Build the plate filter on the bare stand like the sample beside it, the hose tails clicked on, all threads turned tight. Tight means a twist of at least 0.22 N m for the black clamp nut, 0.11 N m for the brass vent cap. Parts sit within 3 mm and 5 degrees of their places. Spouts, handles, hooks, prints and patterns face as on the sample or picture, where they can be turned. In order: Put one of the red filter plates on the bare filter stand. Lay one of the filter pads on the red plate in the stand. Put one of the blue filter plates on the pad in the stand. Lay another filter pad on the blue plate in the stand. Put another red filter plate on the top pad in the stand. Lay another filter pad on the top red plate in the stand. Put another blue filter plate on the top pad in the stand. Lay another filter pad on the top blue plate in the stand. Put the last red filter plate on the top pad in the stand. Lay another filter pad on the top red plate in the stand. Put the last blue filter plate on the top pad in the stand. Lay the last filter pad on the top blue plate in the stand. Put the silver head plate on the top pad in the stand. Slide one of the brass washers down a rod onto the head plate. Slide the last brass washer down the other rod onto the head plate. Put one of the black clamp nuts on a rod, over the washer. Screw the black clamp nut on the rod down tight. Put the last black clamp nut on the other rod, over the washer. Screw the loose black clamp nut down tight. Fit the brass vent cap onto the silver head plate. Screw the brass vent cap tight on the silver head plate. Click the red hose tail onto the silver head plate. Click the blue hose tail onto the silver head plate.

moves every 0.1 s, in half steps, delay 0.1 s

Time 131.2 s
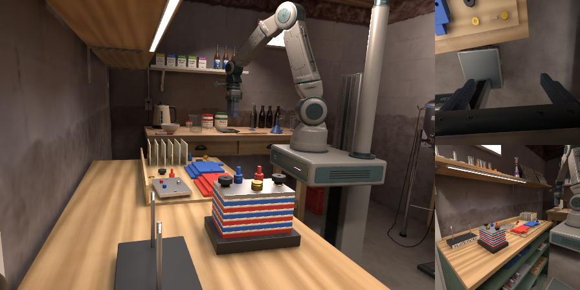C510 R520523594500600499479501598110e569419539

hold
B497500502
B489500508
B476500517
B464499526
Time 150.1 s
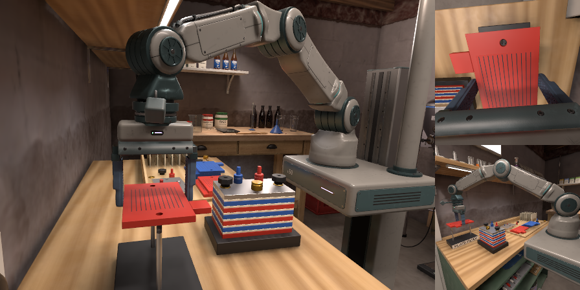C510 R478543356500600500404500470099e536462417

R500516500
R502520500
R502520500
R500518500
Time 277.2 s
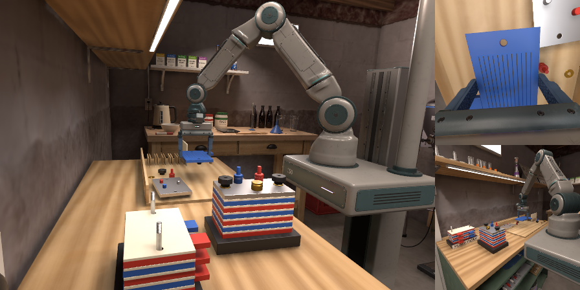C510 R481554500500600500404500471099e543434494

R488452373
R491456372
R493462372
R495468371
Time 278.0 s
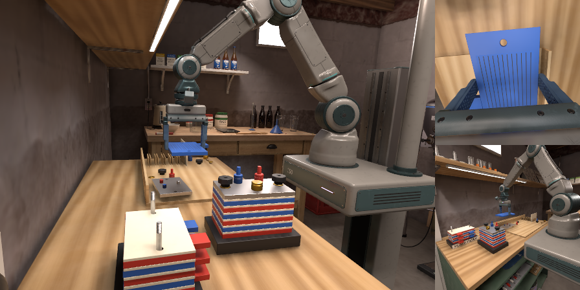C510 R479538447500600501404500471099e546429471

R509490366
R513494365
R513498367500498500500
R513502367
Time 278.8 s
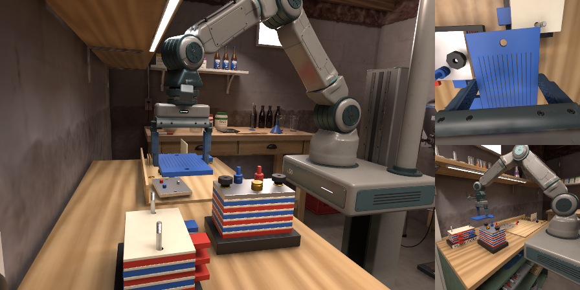C510 R483537393500600501405501470099e540439446

R489506370
R479504377
R475504401
R474508430
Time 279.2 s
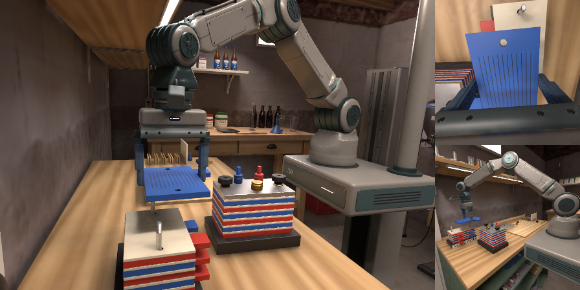C510 R482538366500600501405501470099e535452429

R481514462
R489518485
R497516497
hold
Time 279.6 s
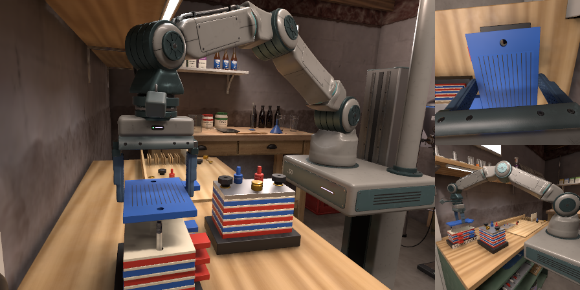C510 R478542355500600501405500470099e532463421

hold
hold
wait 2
R500502502
R500506502
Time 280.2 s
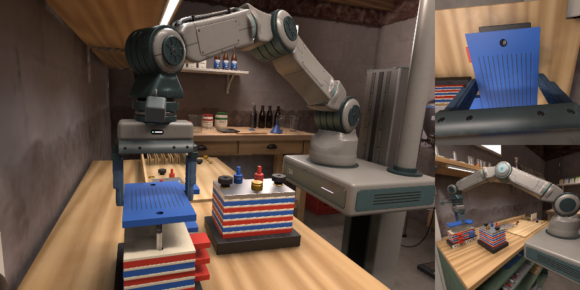C510 R478542356500600501405500470099e532463421

R500510500
R500512500
R500516500
R500520500
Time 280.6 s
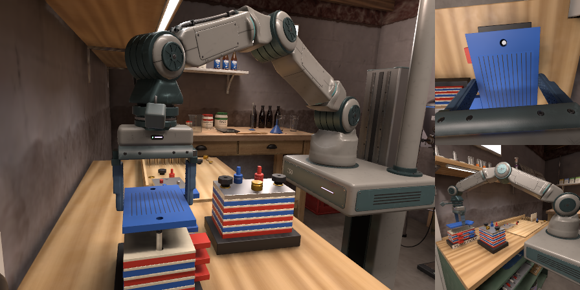C510 R478545356500600501405500470099e532464421

R500520500
R502516500
R501508502
hold
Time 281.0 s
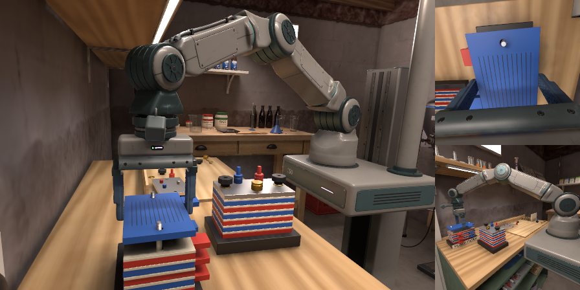C510 R478549356500600501405500470099e531465421

hold
hold
R500508500
R500516500
R500522500
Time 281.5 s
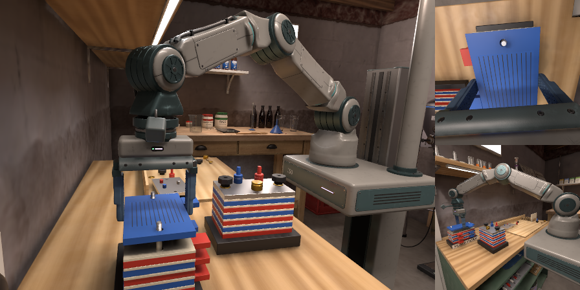C510 R478549356500600501405500470099e531465421

R500520500
R502514500
R500508500
R500502500
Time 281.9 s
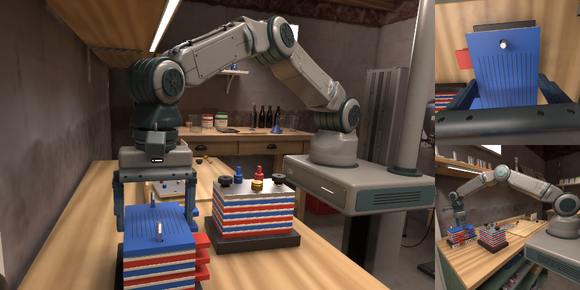C510 R478554356500600501405500470099e530467420

hold
hold
R500498500500500500511
R500494500
R500490500
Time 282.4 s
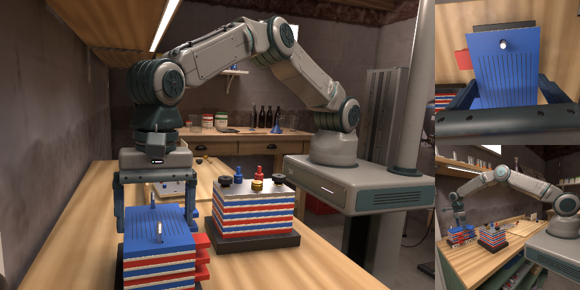C510 R478554356500600500405500470105e530467420

R502488500
R500486500
R499486504
R495482521
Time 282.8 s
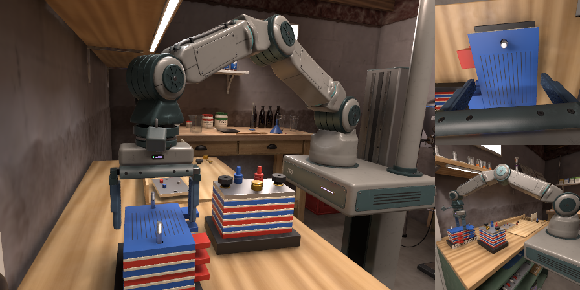C510 R478552356500600500405500470110e531466420

R488478547
R482476580
R475480607
R473484625
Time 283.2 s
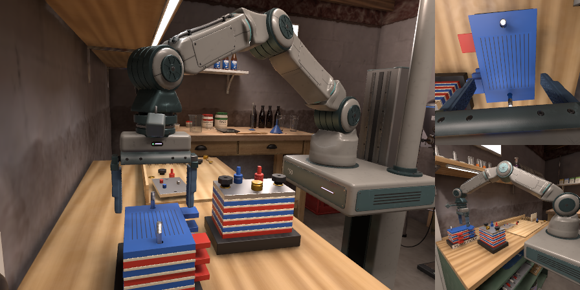C510 R476548364500600500405500470110e530460426

R473488633
R475490634
R477492634
R477492634
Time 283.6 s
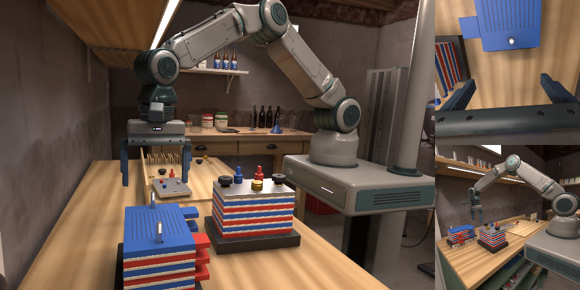C510 R470545391500600500405500470110e530449443

R479492635
R481494635
R483494634
R483496634
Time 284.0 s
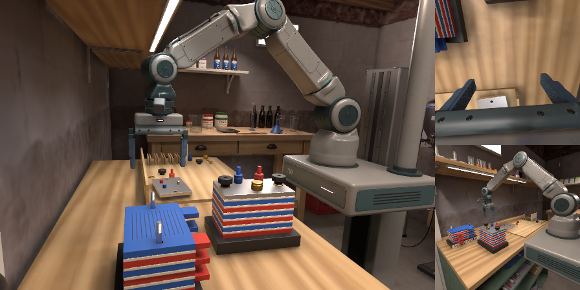C510 R466544418500600500405500470110e531442458

R485496634
R486496637
R486496637
R489498635
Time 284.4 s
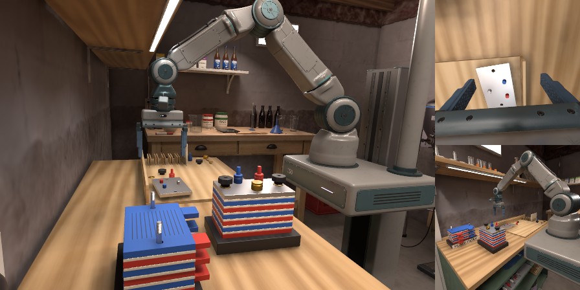C510 R462543446500600500405500470110e533439472

R491498636
R493496636
R495496637
R495498635
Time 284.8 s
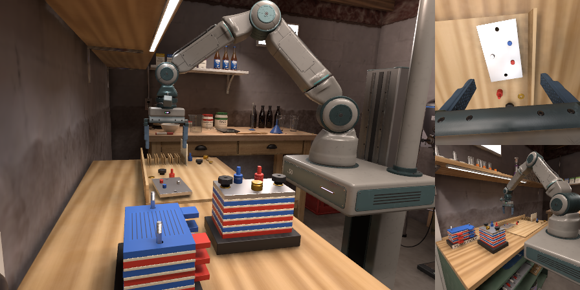C510 R460542474500600500405500470110e535439484

R497498635
R497498635
R499498636
R501498636
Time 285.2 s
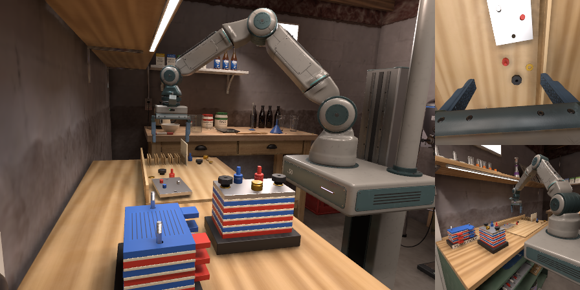C510 R460542501500600500405500470110e536441497

R503498637
R503498635502502500500
R505500635
R507500636
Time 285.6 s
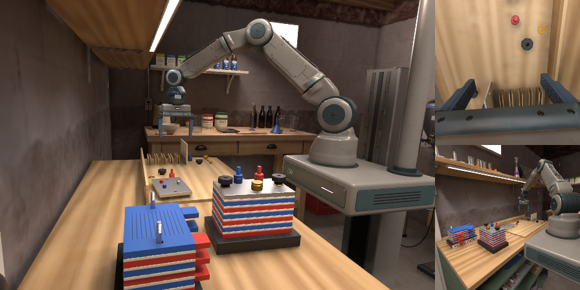C510 R460541529500600500405500470110e536446509

R510500634
R512500625
R512502608
R509504579
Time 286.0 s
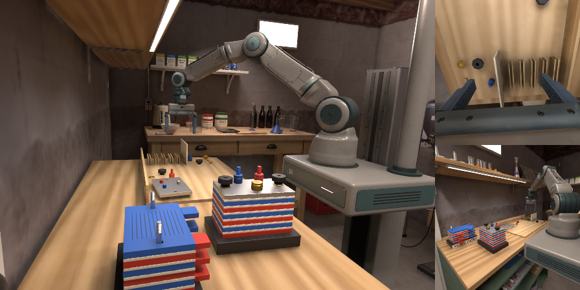C510 R461541557500600500404500471110e536454521

R504504549
R501502521
hold
hold
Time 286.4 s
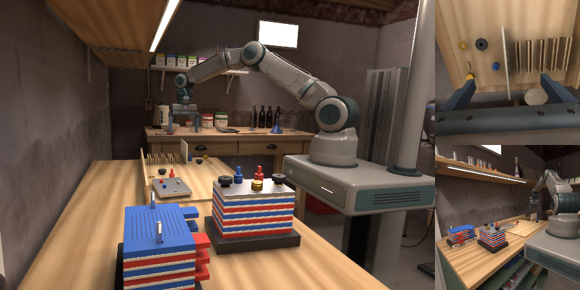C510 R463542568500600500404500471110e536460526

R500500500
R500500500502500500460
R500504500508500502460
R500508500519500507460
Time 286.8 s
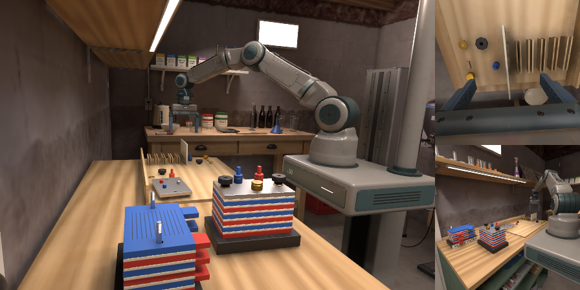C510 R463542569500600501404500471092e536460526

R498514500536500511460
R500516502550500515460
R498518501556500516476
R500518502556500516500
